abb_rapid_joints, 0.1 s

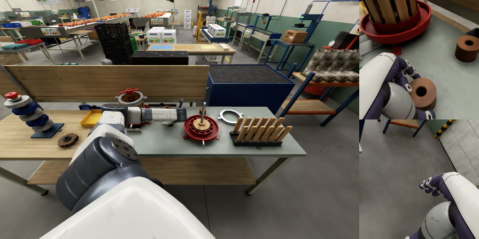R joints 112 67 -60 90 -96 106 -159, 491 -426 548, 0 0 -100, 100 0 0, 96, tips 15 -12 123, 21 106 124, 4 106 125, -13 107 122, -28 104 102. L joints 30 67 -52 89 28 -90 159, 474 604 34, 39 27 -88, 57 -82 0, 38, tips 15 -10 125, 15 -81 125, 6 -44 74, -10 -40 66, -22 -39 59. Torso joints 730. Head 50 43. Camera 104 64 647, 48 56 -68, 76 -65 0
T_ROB_R: MoveAbsJ [112.4,67.1,-60.2,90.1,-95.8,106.3,-159.3], vmax, fine, tool0;
T_ROB_R: g_MoveTo 96.0;
T_ROB_R: Set_thumb [14.9,-12.0,123.1];
T_ROB_R: Set_index [21.1,105.6,124.2];
T_ROB_R: Set_middle [3.9,106.3,125.3];
T_ROB_R: Set_ring [-12.5,106.7,121.6];
T_ROB_R: Set_little [-28.1,104.4,102.2];
T_ROB_L: MoveAbsJ [30.0,66.9,-51.7,88.8,27.6,-90.4,159.0], vmax, fine, tool0;
T_ROB_L: g_MoveTo 37.6;
T_ROB_L: Set_thumb [15.2,-9.5,124.6];
T_ROB_L: Set_index [14.9,-80.6,125.3];
T_ROB_L: Set_middle [6.4,-43.7,74.2];
T_ROB_L: Set_ring [-10.2,-39.9,65.7];
T_ROB_L: Set_little [-21.5,-38.9,59.5];
Set_torso [729.9];
Set_head [49.6,42.5];

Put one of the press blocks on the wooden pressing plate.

T_ROB_L: MoveAbsJ [29.8,66.8,-51.7,88.7,27.4,-90.2,159.2], vmax, fine, tool0;
T_ROB_L: g_MoveTo 32.7;
T_ROB_L: Set_thumb [15.1,-11.9,124.6];
T_ROB_L: Set_index [14.9,-75.6,125.3];
T_ROB_L: Set_middle [6.5,-43.7,74.3];
T_ROB_L: Set_ring [-10.2,-39.8,65.7];
T_ROB_L: Set_little [-20.7,-39.0,59.0];
Set_head [49.5,42.5];
